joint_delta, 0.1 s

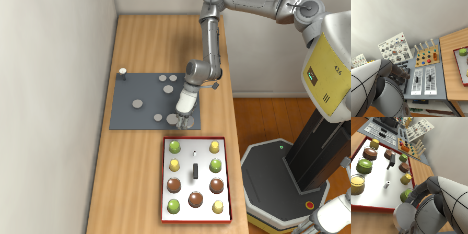R joints 65 60 -88 120 43 -39 46, 584 -117 116, 0 0 -100, 67 74 0, 53, tips 13 14 134, 26 82 135, 7 83 135, -11 45 61. L joints 66 131 -65 133 -91 52 -133, 384 448 362, 0 0 -100, -95 -30 0, 104, tips 9 10 133, 25 -112 135, 6 -113 135, -11 -113 131. Torso joints 792. Base. Camera 809 595 1268, -13 -54 -83, -97 24 0

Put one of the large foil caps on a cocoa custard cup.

R542434506465536472502485t500514498i499494499m500493498r500500499 L501502500500503500498500 T499 B500500500
